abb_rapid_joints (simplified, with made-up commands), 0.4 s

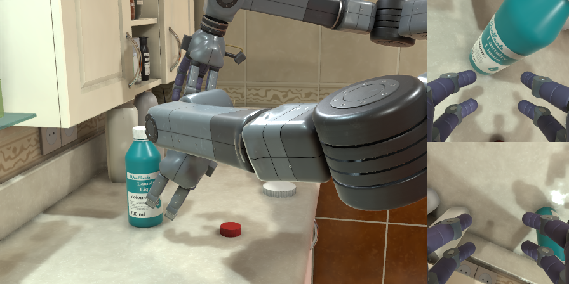R joints 66 70 -55 89 -110 84 87, 694 -433 1114, 34 -10 -93, -28 94 -21, 67, tips 22 -43 176, 22 43 176, -22 43 176, -22 -43 176. L joints 69 14 -84 70 -104 40 -54, 696 -234 969, 34 -60 -72, -38 -79 48, 59, tips 22 39 176, 22 -39 176, -22 -39 176, -22 39 176. Torso joints 724. Camera 498 814 1340, 11 -96 -24, -99 -11 -1
T_ROB_R: MoveAbsJ [66.1,69.7,-55.2,89.1,-109.6,84.3,86.8], v10, fine, tool0;
T_ROB_R: g_MoveTo 66.8;
T_ROB_R: Set_thumb [22.1,-43.4,176.2];
T_ROB_R: Set_index [22.1,42.5,175.6];
T_ROB_R: Set_middle [-22.1,43.0,175.8];
T_ROB_R: Set_ring [-22.1,-42.8,175.6];
T_ROB_L: MoveAbsJ [68.9,14.4,-83.7,69.8,-104.3,40.3,-53.7], v10, fine, tool0;
T_ROB_L: g_MoveTo 58.8;
T_ROB_L: Set_thumb [22.0,39.4,175.9];
T_ROB_L: Set_index [22.1,-38.6,175.7];
T_ROB_L: Set_middle [-22.1,-38.5,176.0];
T_ROB_L: Set_ring [-22.1,39.2,175.5];
Set_torso [724.0];

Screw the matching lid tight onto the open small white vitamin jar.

T_ROB_R: MoveAbsJ [57.6,91.1,-56.6,101.8,-105.1,62.8,55.8], v300, fine, tool0;
T_ROB_R: g_MoveTo 67.1;
T_ROB_R: Set_index [22.1,42.4,175.6];
T_ROB_R: Set_ring [-22.1,-42.6,175.7];
T_ROB_L: MoveAbsJ [71.6,10.4,-83.6,68.5,-106.2,51.9,-23.4], v60, fine, tool0;
T_ROB_L: g_MoveTo 59.6;
T_ROB_L: Set_thumb [22.0,40.0,175.5];
T_ROB_L: Set_index [22.1,-39.0,175.8];
T_ROB_L: Set_middle [-22.1,-38.9,176.1];
T_ROB_L: Set_ring [-22.1,39.7,175.6];
